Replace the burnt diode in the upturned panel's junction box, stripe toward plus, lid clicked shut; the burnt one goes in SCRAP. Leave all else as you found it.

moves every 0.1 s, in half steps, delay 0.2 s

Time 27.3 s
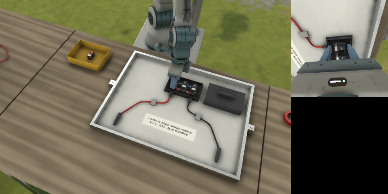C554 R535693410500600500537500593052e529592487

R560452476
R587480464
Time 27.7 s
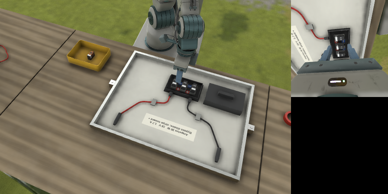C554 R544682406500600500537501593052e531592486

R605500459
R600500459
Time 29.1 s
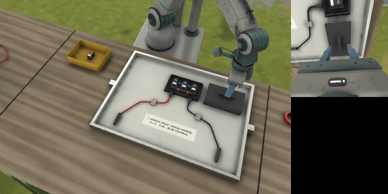C554 R583683391500600500537500593052e548601468

R498536501
R500534500
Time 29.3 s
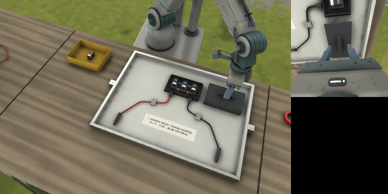C554 R583686391500600500537500593052e548601468

R499528498
R498516501
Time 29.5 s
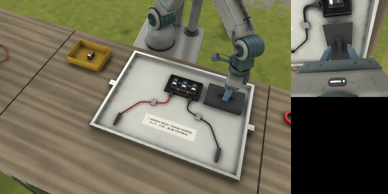C554 R583690391500600500537500593052e549602467

hold
hold
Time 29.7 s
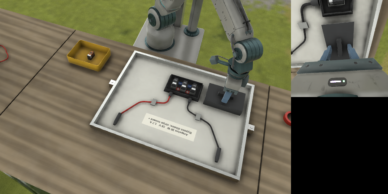C554 R583692391500600500537500593052e549602466

R500498500500500500460
R500498500500500500460
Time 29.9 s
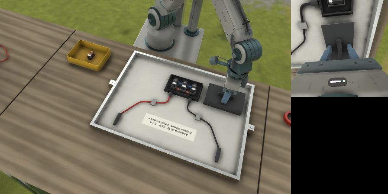C554 R583692391500600500537500593052e549602466

R500500500500500500460
R500500500500500500484
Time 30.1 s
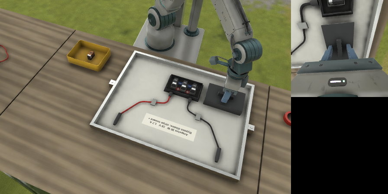C554 R583692391500600500537500593015e549602466

hold
hold
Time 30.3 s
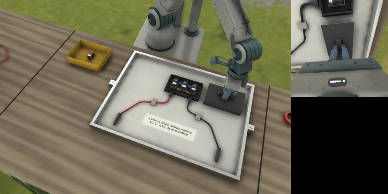C554 R583692391500600500537500593013e549602466

R500482500
R496464502
R478446509
R454442519
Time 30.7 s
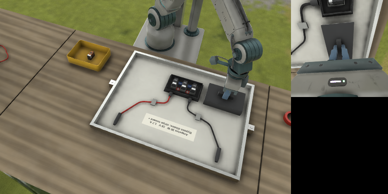C554 R583690391500600500537500593013e549602467

R425460530
R405488538
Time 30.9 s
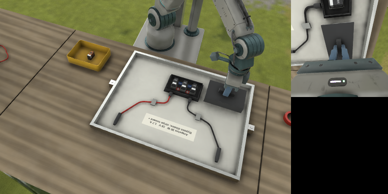C554 R580684392500600500537500593013e545599471

R395504541
R394504544
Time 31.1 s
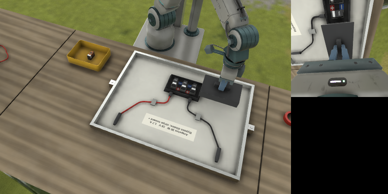C554 R569681396500600500537500593013e541596476

R400504541
R408504539
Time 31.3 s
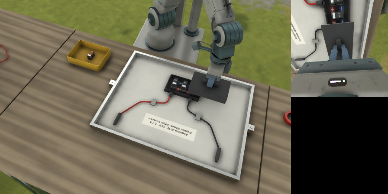C554 R561682399500600500537500593013e536594481

R429504528
R452502520
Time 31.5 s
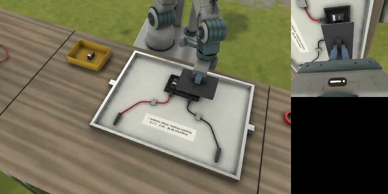C554 R551682403500600500537500593013e532592486

R478502509
hold
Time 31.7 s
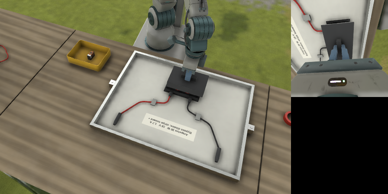C554 R544682406500600500537500593013e530591488

hold
hold
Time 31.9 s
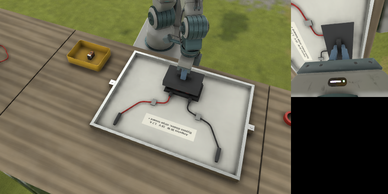C554 R542683407500600500537500593013e530591488

R506510499
R513522495
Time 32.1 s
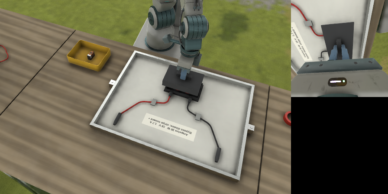C554 R542683407500600500537500593013e530591488

R512528498
R507524501
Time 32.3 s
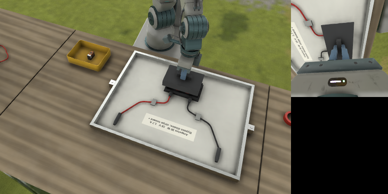C554 R543684407500600500537500593013e530592487

R501520502
R500518500
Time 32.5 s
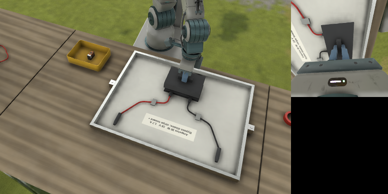C554 R544687406499600500537500593013e531592486

R501512502
hold
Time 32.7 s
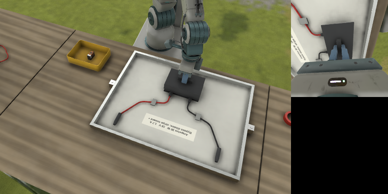C554 R544689406500600500537500593013e531592485

hold
R498508501502500499500
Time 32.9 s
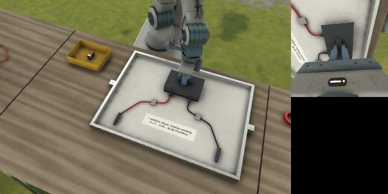C554 R544690406500600499537501593013e531592485

R498516501
R499520498
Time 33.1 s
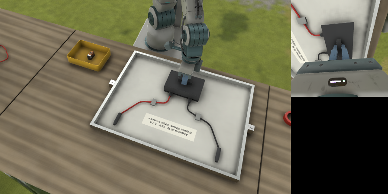C554 R544690406500600499537501593013e531592485

R499528498
R499530498
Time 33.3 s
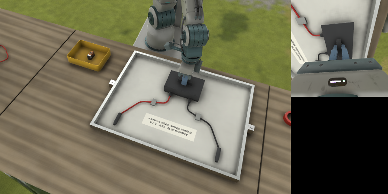C554 R544690406500600500537500593013e532592484

hold
R498518501
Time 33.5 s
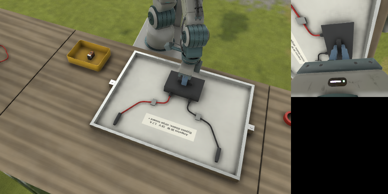C554 R544691406500600500537500593013e532592484

R498508501
R498502501
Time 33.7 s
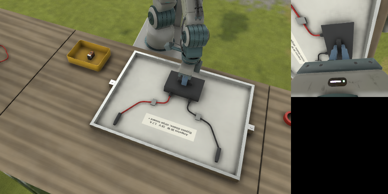C554 R544691406500600500537500593013e532592484

R498496501
hold
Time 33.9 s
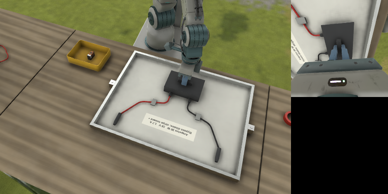C554 R544691406500600500537500593013e532592484

hold
R497496499500500500539
hold
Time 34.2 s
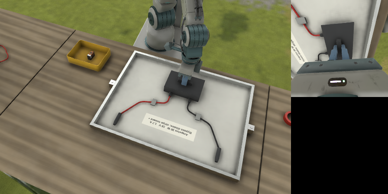C554 R544691406500600500537500593013e532592484

hold
hold
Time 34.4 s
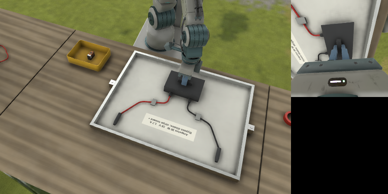C554 R544690406500600500537501593034e532592485

R501498502
R501484502
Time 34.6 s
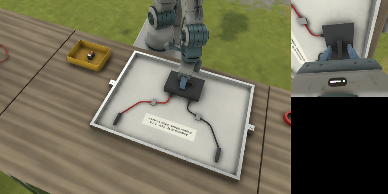C554 R544690406500600500537500593052e531592485

R500468500
R500442500
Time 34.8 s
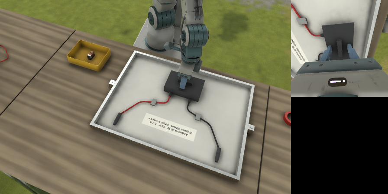C554 R544690406500600500537500593052e531592485

R500424500
R500414500
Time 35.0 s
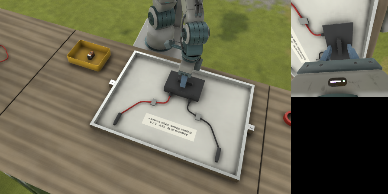C554 R544686406500600500537500593052e530592487

R500420500
R500438500
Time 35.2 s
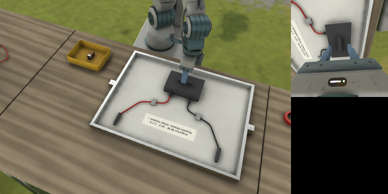C554 R544677406500600500537501593052e529591490

R500458500
R499480498
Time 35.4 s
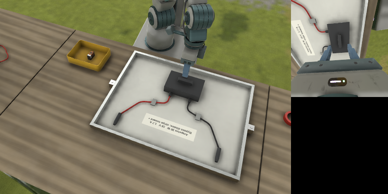C554 R544669406500600499537501593052e529591492

hold
R500500500
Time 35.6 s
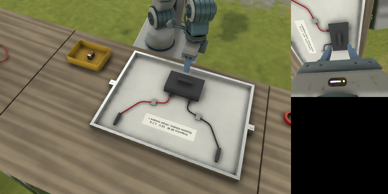C554 R544665406500600500537501593052e528591492

hold
hold
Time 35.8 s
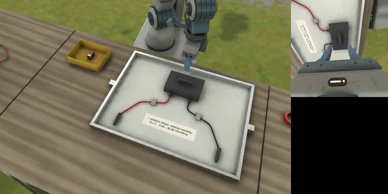C554 R544665406500600500537500593052e528591492

hold
hold
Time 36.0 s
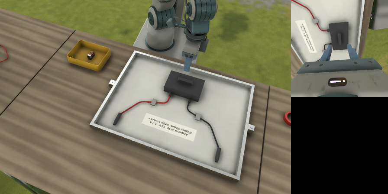C554 R544665406500600500537500593052e528591492

hold
hold
